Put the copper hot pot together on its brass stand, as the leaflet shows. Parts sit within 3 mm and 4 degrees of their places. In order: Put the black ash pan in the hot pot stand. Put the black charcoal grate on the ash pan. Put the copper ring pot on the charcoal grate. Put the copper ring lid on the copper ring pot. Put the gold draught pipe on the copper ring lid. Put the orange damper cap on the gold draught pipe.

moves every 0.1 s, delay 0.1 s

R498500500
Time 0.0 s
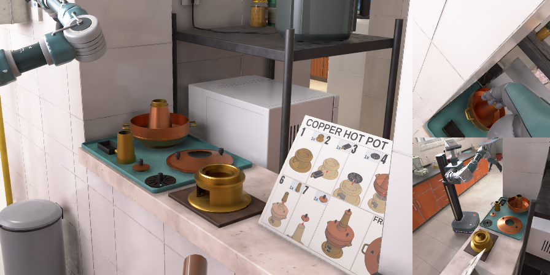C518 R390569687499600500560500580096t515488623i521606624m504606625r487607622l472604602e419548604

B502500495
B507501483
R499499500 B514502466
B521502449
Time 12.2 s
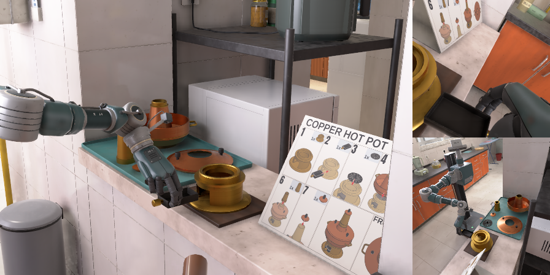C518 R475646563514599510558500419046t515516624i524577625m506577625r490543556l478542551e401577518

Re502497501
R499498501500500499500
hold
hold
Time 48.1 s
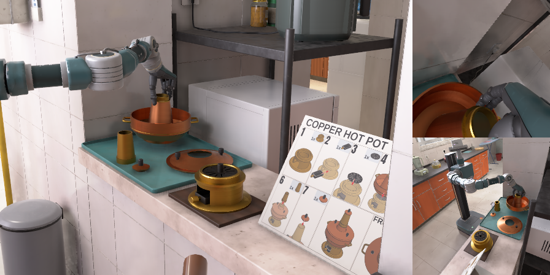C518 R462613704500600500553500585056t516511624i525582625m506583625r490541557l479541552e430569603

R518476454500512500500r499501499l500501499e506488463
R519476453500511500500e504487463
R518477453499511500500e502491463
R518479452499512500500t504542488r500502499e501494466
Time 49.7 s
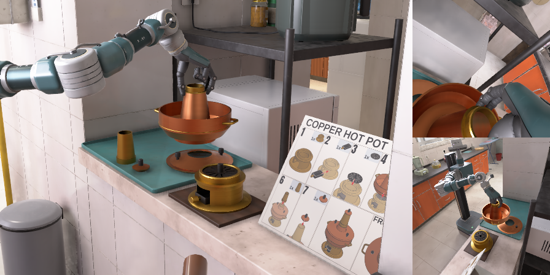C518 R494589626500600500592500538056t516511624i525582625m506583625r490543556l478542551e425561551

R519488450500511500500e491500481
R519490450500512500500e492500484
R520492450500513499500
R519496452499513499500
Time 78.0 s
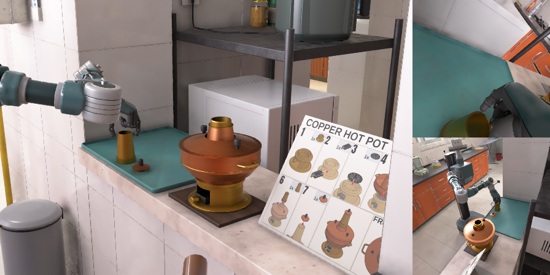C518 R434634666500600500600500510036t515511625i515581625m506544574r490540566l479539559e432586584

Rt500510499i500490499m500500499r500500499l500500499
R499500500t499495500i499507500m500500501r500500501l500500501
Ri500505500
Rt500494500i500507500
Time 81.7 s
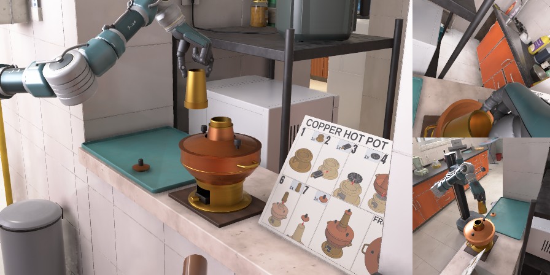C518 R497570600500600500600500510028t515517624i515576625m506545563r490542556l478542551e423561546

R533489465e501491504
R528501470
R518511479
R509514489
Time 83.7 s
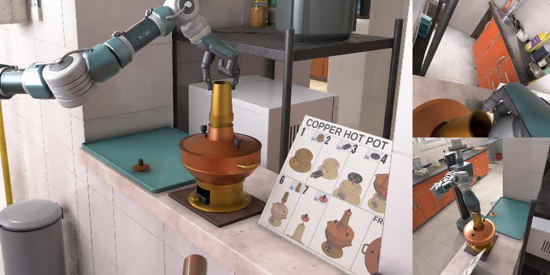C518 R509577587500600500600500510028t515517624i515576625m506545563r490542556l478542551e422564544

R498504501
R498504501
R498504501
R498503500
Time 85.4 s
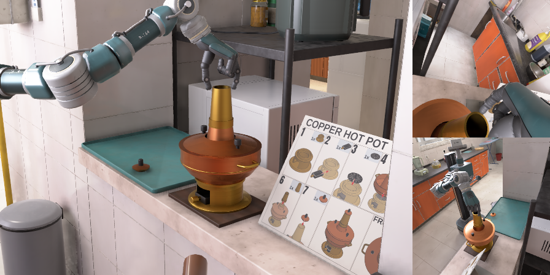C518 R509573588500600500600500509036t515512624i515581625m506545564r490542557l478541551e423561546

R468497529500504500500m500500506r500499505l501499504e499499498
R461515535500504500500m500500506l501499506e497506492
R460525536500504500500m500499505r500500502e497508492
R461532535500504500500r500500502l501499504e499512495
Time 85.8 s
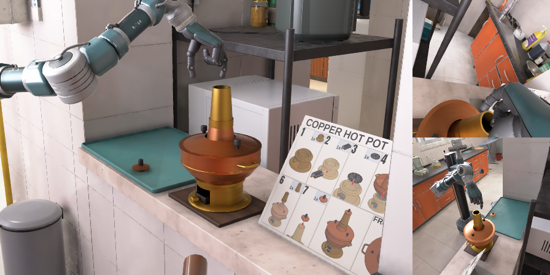C518 R497573599500600500600500503042t515508624i515585625m506544572r490540562l479540556e422563544

R462536535500504501500r500500502l500500502e501514499
R463537534500504501500r500500502e502511502
R464537534500504500500r500500502l500500501e503510504
R465538532500503500500
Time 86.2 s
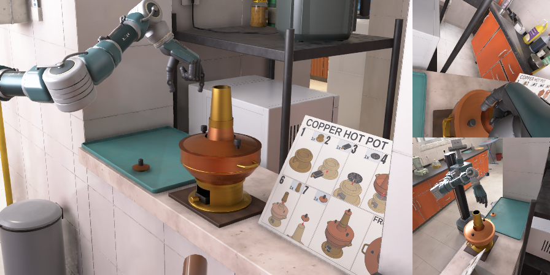C518 R482587613500600500600500497041t515508624i515585625m506543574r490540565l478539559e423567544

R465539532500503501500
R466541531500503501500
R466541531500503500500
R467542530500503500500
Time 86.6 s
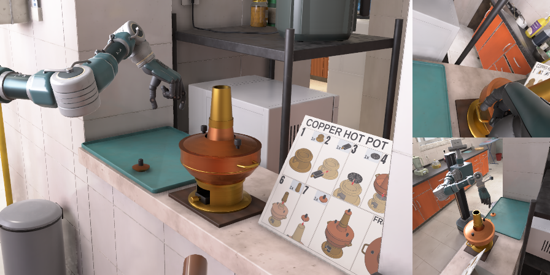C518 R469603626500600500600500493041t515508624i515585625m506543574r490540566l479539560e426573550

R467543530500503500500
R468544529500504500500e508517525
R469544528500504500500e507517527
R473543525500503500500
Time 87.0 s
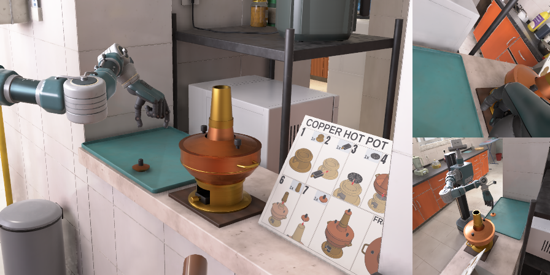C518 R457621638501600500599499488041t515508624i515585625m506543574r490540566l479539560e429580560

R477541521500503501500
R484532514
R490520508500502500500
R496509503
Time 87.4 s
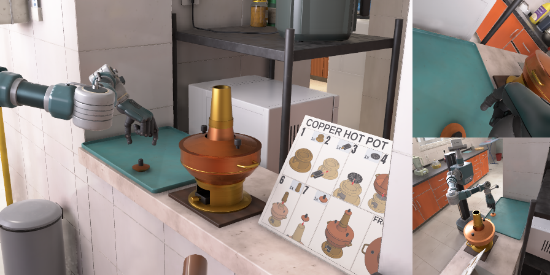C518 R449636645500600500599500485041t515508624i515585625m506543574r490540566l479539560e430587567

hold
R499500500
hold
hold
R499502500t500506500i500494500
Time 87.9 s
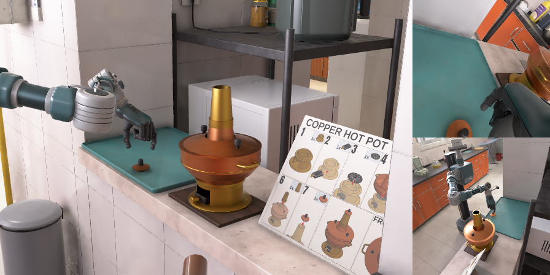C518 R448637646500600500599500484041t515508624i515585625m506543574r490540566l479539560e430587568

R499506500t500511500i500489500
R499513500t500512500i500488500
R499519500t500510500i500488500
R499521500t500509500i500495500e499506500
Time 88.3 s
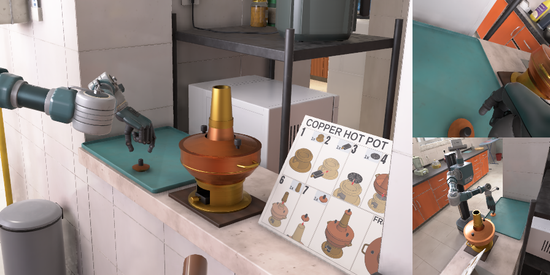C518 R449642645500600500599500484024t515520624i515573625m506543574r490540566l479539560e429590568

R499519500t500507500i500495500
R499514501t500502500i500497500
R498510500t500499500i500498500
R498505500t501506498i501491498m500500499r500500499l500500499
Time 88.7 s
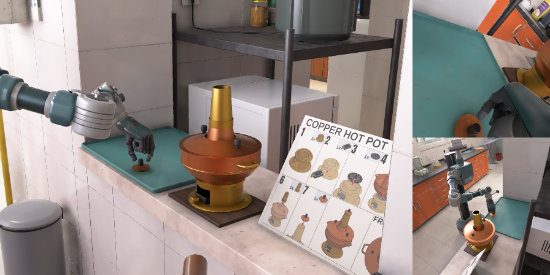C518 R448649645500600500599500484016t515525624i515568626m506543574r490540566l479539560e429592568

Rt500502500i500499500m500500501r500500501l501500500
Rt500505499i500495499m499500500r500501500l500500499
Rt501509498i501491498m500500497r500501498l500500498
Rt500498500i500502500m500500501r500500501l500500501
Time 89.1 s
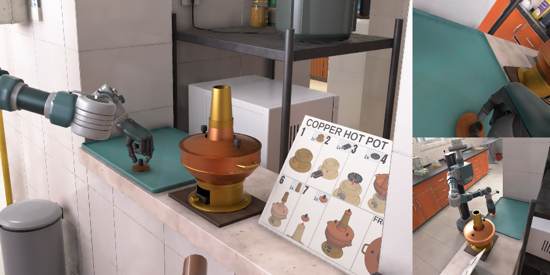C518 R448649645500600500599500484008t515530623i516562624m506543573r490541565l478539559e429592568

Rt500501501i500499501m500500501r500500501l500500501
R499500501t499498501i499502501
Rt500506499i500494498m500500498r500500498l500500498
Rt501513497i502487496m500500497r500500497l501500497
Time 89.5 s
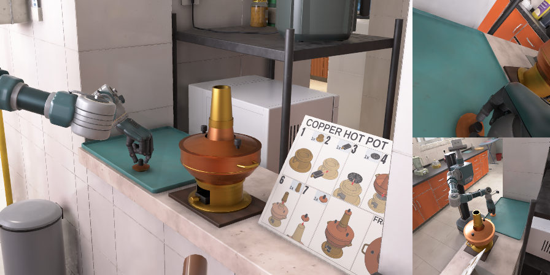C518 R448649646500600500599500484007t515531624i516562625m506543574r490541566l478539559e429592568

R499500500t500503501i500498501m500500501r500499500l501500500
Rt500500501i500502501m500500502r500500501
Rt500505498i500496498m500501500r500501500l500501500
Rt501511496i501490496m500500497r500500497l500500497
Rt501511496i501489496r500500497
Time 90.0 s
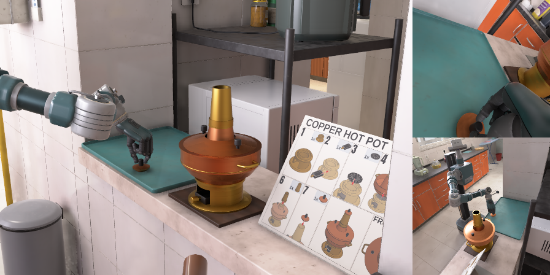C518 R448649645500600500599500484004t515533624i516560624m506544573r490541565l479540558e429592568

Rt501512497i502489497m500500497r500500497l501500498
R499496500m500500497r500500497l501501498
R499490500m500500497l501501498
R501481499m500500497r500500497l500500498
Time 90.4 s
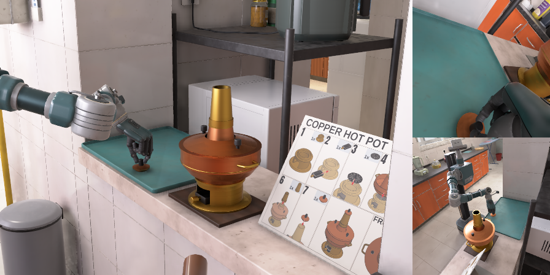C518 R448649645500600500599500484003t515534624i516559625m506544569r490540561l479540555e429591568

R504473496m500500497l500500498
R509464491
R515456485i501488496m500500497r500501498l500501498
R520451481e499474481
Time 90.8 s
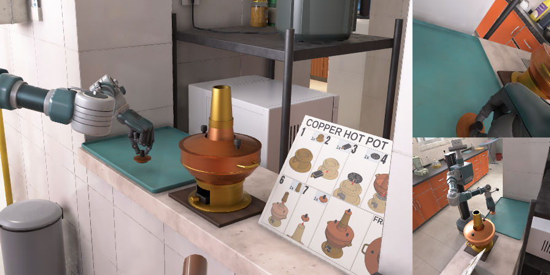C518 R451637643500600500599500484003t515534624i516560625m506544566r490540559l479540553e429586564

R522451478e497474477
R523453477i502489496m500501498r499501499l500501499e496476480
R524454477
R525455476
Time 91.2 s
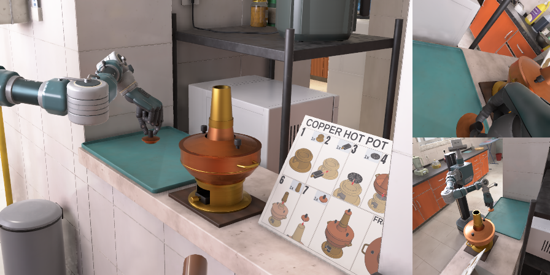C518 R460618634500600500599500484003t515534624i516559625m507544563r490541557l478541551e428576555

R525453476r500501499
R525454476
R526455475
R527457475
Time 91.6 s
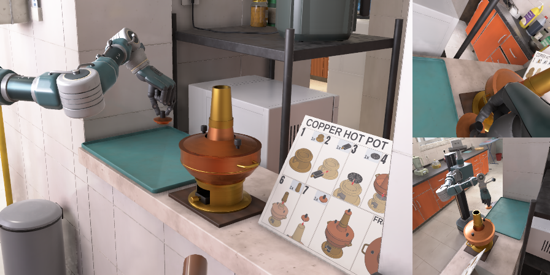C518 R471600624500600500599500484003t515534624i516559625m507545563r490542556l478542551e426570550

R527457474e496485492
R527457474e497484495
R527457474e497483497
R527460473
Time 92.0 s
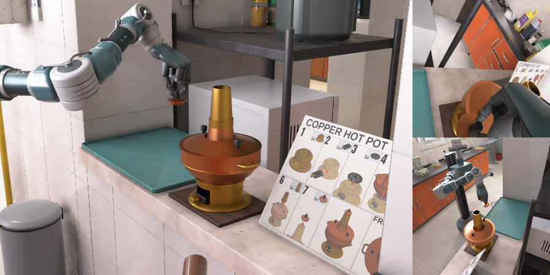C518 R482583613500600500599500484003t515534624i516559625m507545563r490542556l478542551e424564548

R528459472
R530460471
R531462471
R531467470
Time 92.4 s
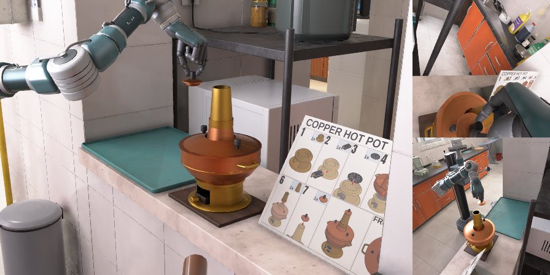C518 R494568602499600500599501484003t515534624i516559625m507545563r490542556l478542551e424558550

R532472469
R529485471
R523504478
R513517487499501499500
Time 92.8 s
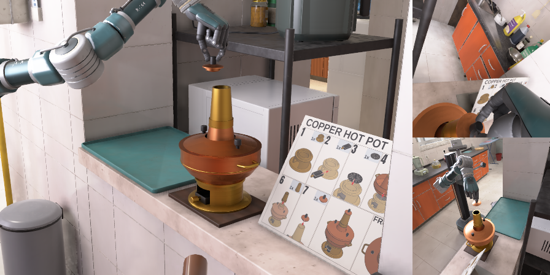C518 R507559590499600500599501484003t515534624i516559625m507545563r490542556l478542551e425555554

R505519494e499508492
R500512499
hold
hold
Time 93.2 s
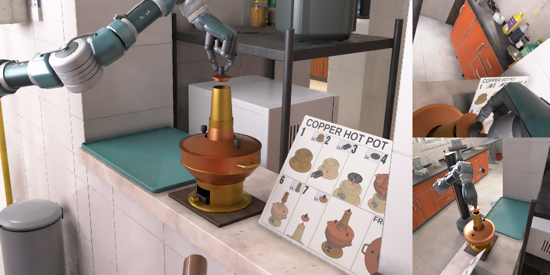C518 R509566587500600499599500483003t515534624i516559625m507545563r490542556l478542551e425557551

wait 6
R498499501
R499501501
R499503501
R499504500
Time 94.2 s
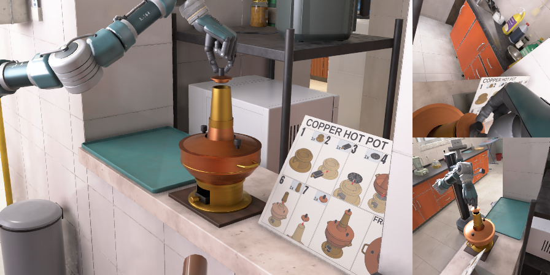C518 R509566587500600499599500483003t515534624i516559625m507545563r490542556l478542551e425557551

R499505500
R499505500
R498505501
R498504501
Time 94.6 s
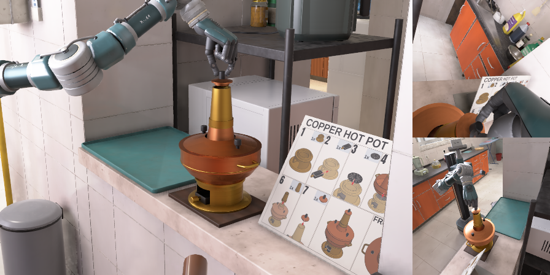C518 R510569587500600499599500483003t515534624i516559625m507545563r490542556l478542551e425558550

R498504501t502512496r500501500
R498505500
R498505500
R499504500
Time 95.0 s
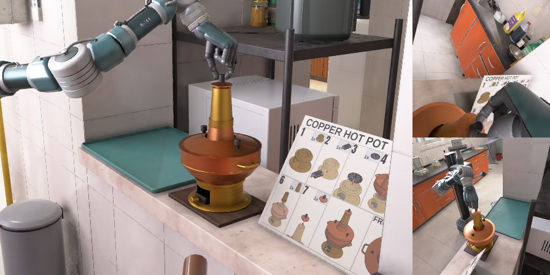C518 R509571587500600499599500483003t516534624i516559625m507545563r490543556l478542551e424560549

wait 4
Rt501509497i501492497
Rt500503499i500497499
Rt500499500i500501500
R498498500t500499500i500501500
R498494500t500498500i500502500
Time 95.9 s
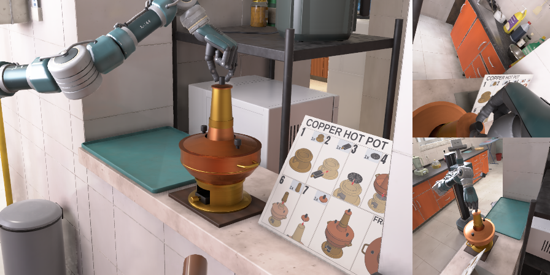C518 R510572587500600499599500483005t515532624i516560625m507545563r490543556l478542551e424560549

R498487500t500498500i500502500
R496477499t500494500i500506500m500500502r500499501l500499501
R492470497t500489500i500512500r500500503
R484472491t500484500i499517500m500499507r500498506l500498505
